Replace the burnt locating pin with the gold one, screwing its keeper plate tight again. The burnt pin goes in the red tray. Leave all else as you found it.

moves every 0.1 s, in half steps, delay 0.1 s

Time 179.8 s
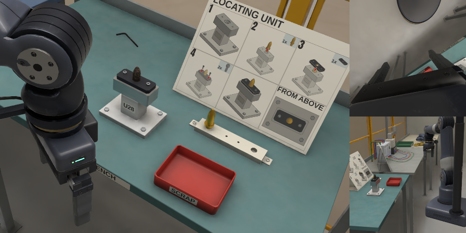C542 R473615337500600500444500583110e392537345

hold
B505500500
B517499500
B533499500
B545498500
B552498500
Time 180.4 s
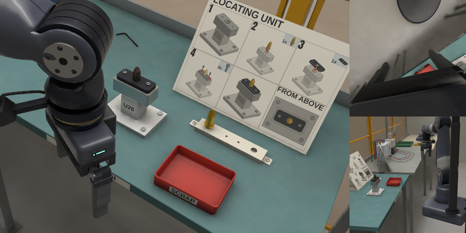C542 R486616345500600500444500583110e403537352

B551498500
B545499499
B533499499
R497498498 B516499500
hold
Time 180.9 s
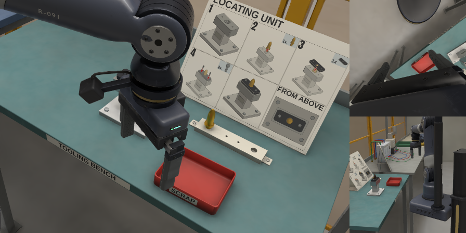C542 R502616354500600499444500583110e420537363

hold
hold
hold
hold
hold
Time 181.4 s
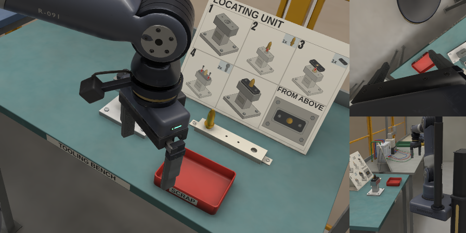C542 R501615354500600500444500583110e420537362

R499502516500514500500
R500506533500530500460
R501510559500550500460
R500514580500570500460
R501516597500584500460
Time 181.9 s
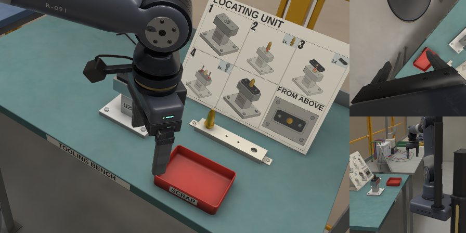C542 R501618366500600499477501597088e421537365

R501518607500594500460
R502520610503598499460
R502520610503598499460
R501520612502598501460
R501520612500600500467
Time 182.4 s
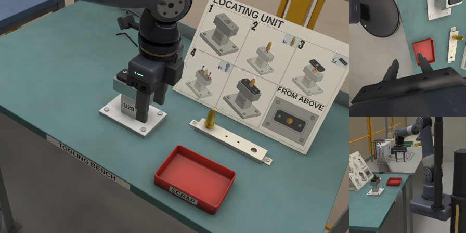C542 R502623396500600499563501578043e426539372

R501520612501600498500
R501520612501598498500
R500522609503598499500
R501524607503598499500
R502524603502594501500
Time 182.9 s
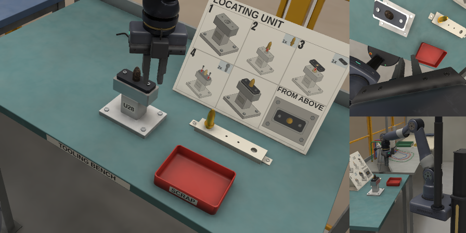C542 R502630429500600500599500487019e434544385

R502528595500586500500
R501530578501570498500
R500530557501552498500
R500526533503534499500
R499522516502516501500
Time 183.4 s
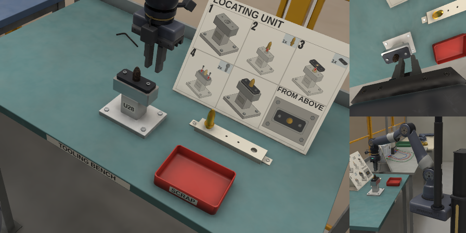C542 R502637445500600500581500441019e441551396

R498510503500506500500
hold
R499498497
hold
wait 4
R498496496
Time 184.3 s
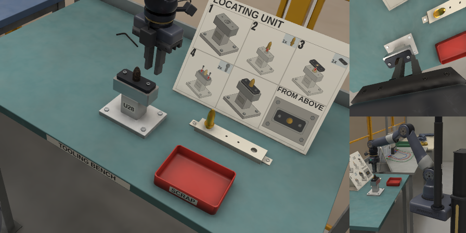C542 R502639446500600500579500439019e441551397

hold
hold
R499500497
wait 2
R494504491500502500500
R487510487500504500500
R487524490
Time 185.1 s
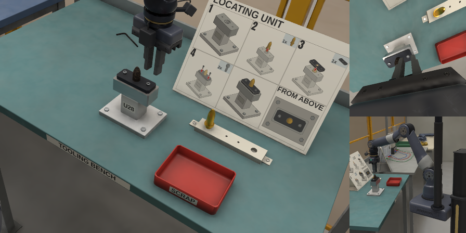C542 R501640444500600500578500438019e440550396

R494536494
R499534497
R499524497
R498516499
R498512499
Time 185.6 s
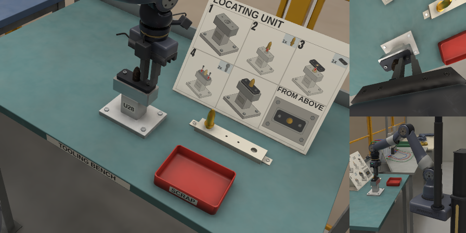C542 R500647444500600499578500437019e442552397

hold
R499500497
R499500497500502500480
hold
hold
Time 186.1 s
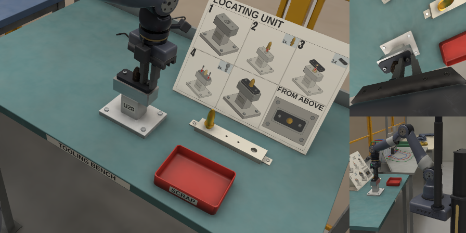C542 R500649444500600500577500437009e442552397

hold
hold
hold
R499498497502450501500
R499498497502400501500
R499498497501382498500
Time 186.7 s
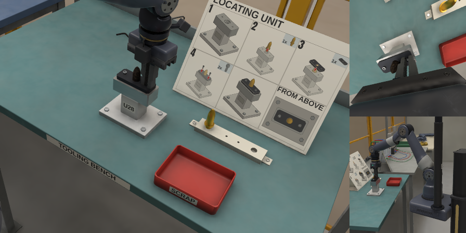C542 R500649444500600500591500459008e442552397

R499498497501382498500
R499498497500380500500
R499498497500380500500
R499498497500382500500
R499498497500382500500
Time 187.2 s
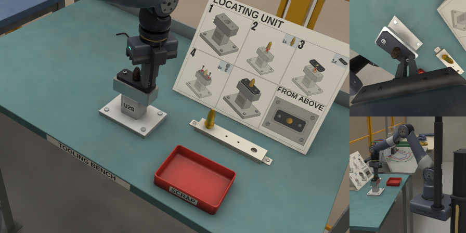C542 R500649444500600500577500564008e442552397

R499498497500382500500
R499498497500380500500
R499498497500380500500
R499498497500382500500
R499498497500380500500
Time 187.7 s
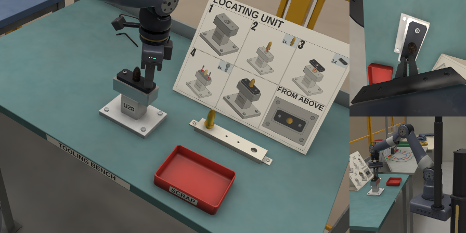C542 R500649444500600500475500597008e442552397

R499498497500382500500
R499498497500382500500
R499498497500380500500
R499498497500380500500
R499498497500382500500
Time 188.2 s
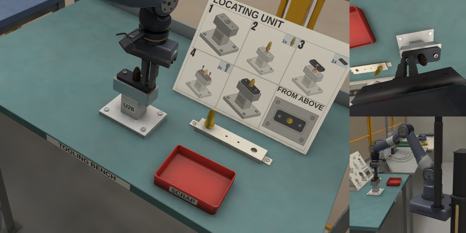C542 R500649444500600500400500508008e442552397

R499498497500380500500
R499498497500380500500
R499498497500382500500
R499498497500380500500
R499498497502382501500
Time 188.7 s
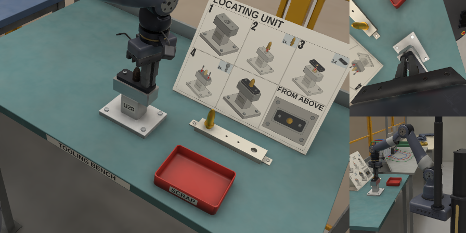C542 R500649444500600500450500413008e442552397

R499496497502382501500
R499496497500382500500
R499496497501390498510
R499498497501432498507
R499498497500474500500
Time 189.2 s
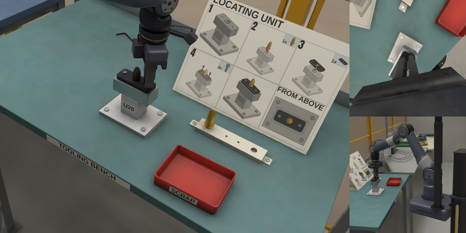C542 R500648444500600500540500408017e442552397

hold
R498498499500510500500
R498500499500552500500
R499500497500594500500
R499498497500614500500
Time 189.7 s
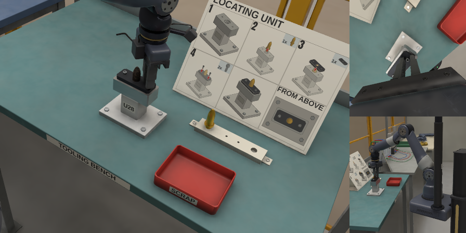C542 R500648444500600500509500400015e442552397

R498498499500620500500
R498500499500618500500
R499500497500618500500
R499498497500620500500
R499498497500620500500
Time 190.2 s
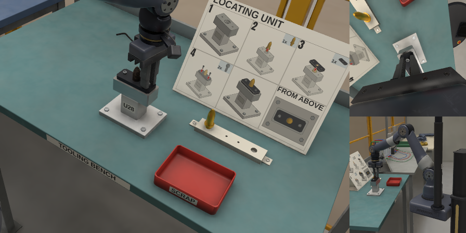C542 R500649444500600500420500440015e442552397

R498498499500620500500
R498498499500620500500
R498500499499618502500
R499500497499616502500
R501498498500620500500
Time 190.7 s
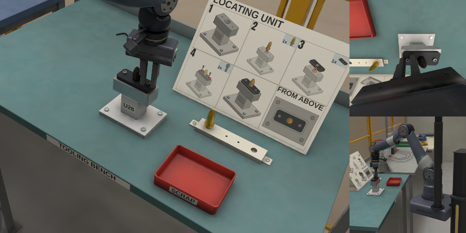C542 R500649444500600500411500546015e442552397

R501498498500618500500
R499498497500618500500
R499500497500620500500
R498500499500620500500
R498500499500618500500
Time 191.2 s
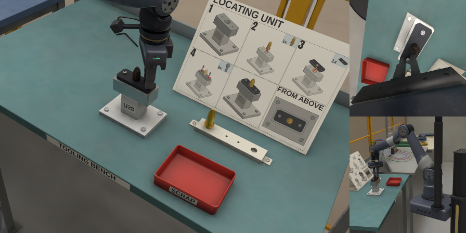C542 R500649444500600500504500600015e442552397

R498498499500618500500
R499498497500618500500
R499498497500620500500
R499498497500618500500
R498498499500618500500
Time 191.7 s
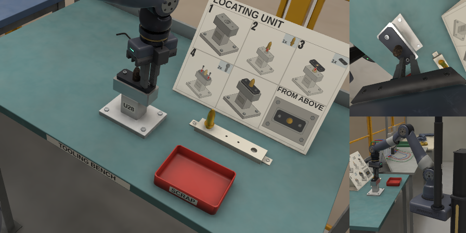C542 R500649444500600500596500529015e442552397

R498500499500618500500
R498500499500620500500
R499500497500610500485
R499498497500568500500
hold
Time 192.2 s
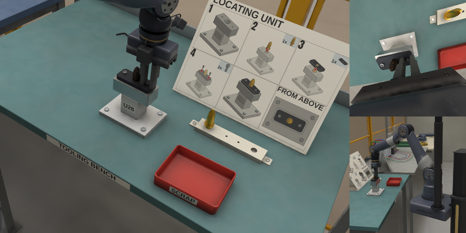C542 R500649444500600500579500438009e442552397

R499498497500504500500
hold
hold
R499498497500450500500
R499498497500400500500
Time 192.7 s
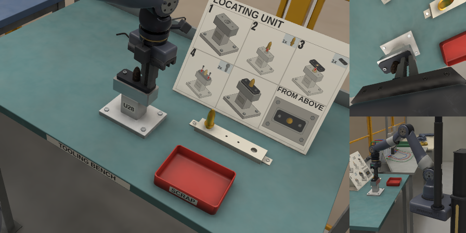C542 R500649444500600500586500448009e442552397

R499498497500380500500
R499498497500382500500
R499498497501382498500
R499498497501382498500
R499498497500382500500
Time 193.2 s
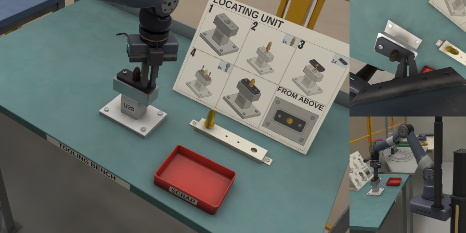C542 R500649444500600500589500546009e442552397

R499498497500382500500
R499498497500382500500
R499498497500382500500
R499498497500382500500
R499498497500380500500
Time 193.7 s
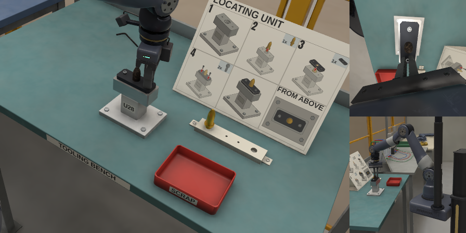C542 R500649444500600500486500599009e442552397

R499498497500380500500
R499498497500382500500
R499498497500382500500
R499498497500382500500
R499498497500382500500
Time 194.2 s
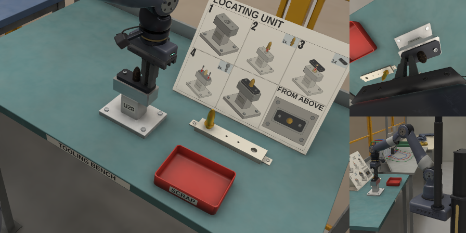C542 R500649444500600500405500530009e442552397

R499496497500380500500
R499496497500382500500
R499496497502380501500
R499496497502382501500
R499496497500382500500
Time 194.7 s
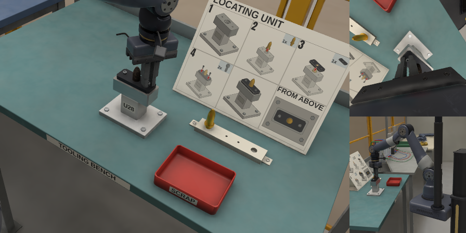C542 R500649444499600500424500435009e442552397

R499496497501382498500
R499496497501382498500
R499496497501382498500
R499496497501388498510
R499496497500432500506
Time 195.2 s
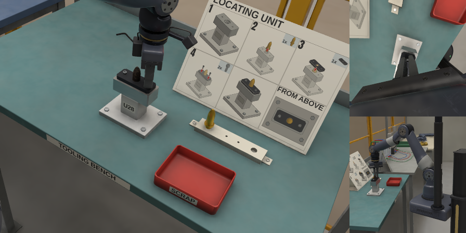C542 R500648444500600500535500406014e442552397

R499498497500476500500
hold
R498500499500510500500
R498500499500552500500
R498500499500594500500
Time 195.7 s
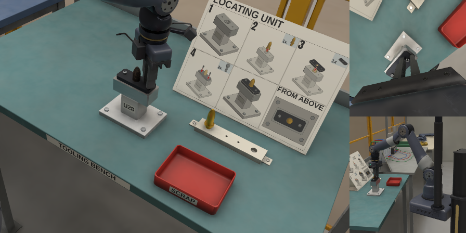C542 R500648444500600500529500404015e442552397

R499498497500614500500
R499498497500618500500
R499498497500620500500
R498500499500618500500
R498500499500618500500
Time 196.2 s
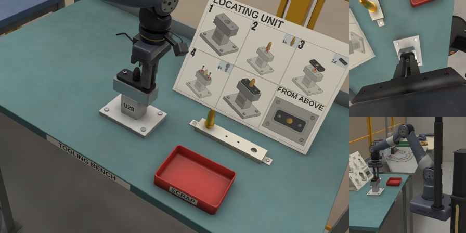C542 R500648444500600500436500423015e442552397

R499498497500620500500
R499498497500618500500
R499498497500618500500
R498500499500620500500
R498500499500618500500
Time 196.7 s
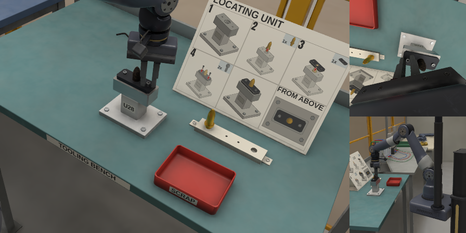C542 R500648444500600500407500536015e442552397

R498498499500618500500
R499498497500618500500
R499498497500618500500
R499500497500620500500
R498500499502618501500
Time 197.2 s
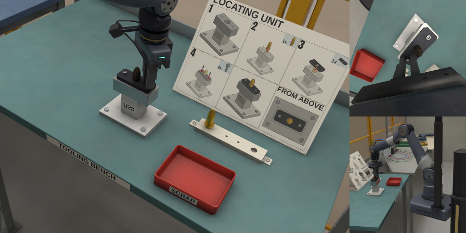C542 R500649444500600500492500600015e442552397

R498498499502618501500
R499498497500620500500
R501498498500618500500
R501500498500618500500
R499500497500618500500
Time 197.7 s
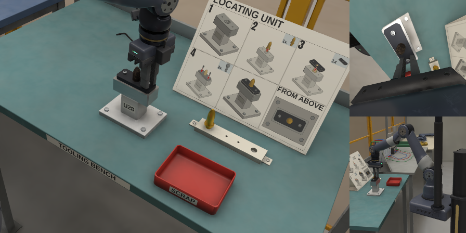C542 R500649444500600500587500550015e442552397

R498498499500618500500
R498498499500620500500
R498498499500620500500
R499500497500612500485
R499498497500570500500
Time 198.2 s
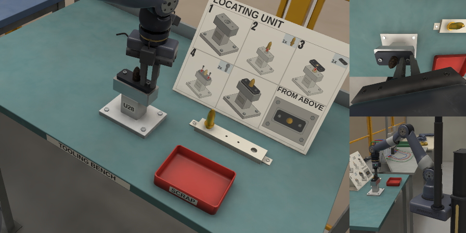C542 R500649444500600500589500454015e442552397

hold
hold
R499498497500500500500
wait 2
R499498497500450500500
R499498497500400500500
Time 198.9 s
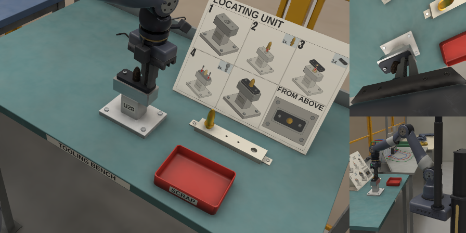C542 R500649444500600500580500440008e442552397

R499498497500382500500
R499498497500382500500
R499498497500382500500
R499498497500382500500
R499498497500380500500
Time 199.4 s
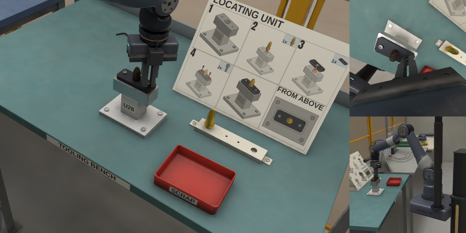C542 R500649444500600500589500545008e442552397

R499498497500380500500
R499498497502380501500
R499498497502382501500
R499498497500380500500
R499498497501380498500
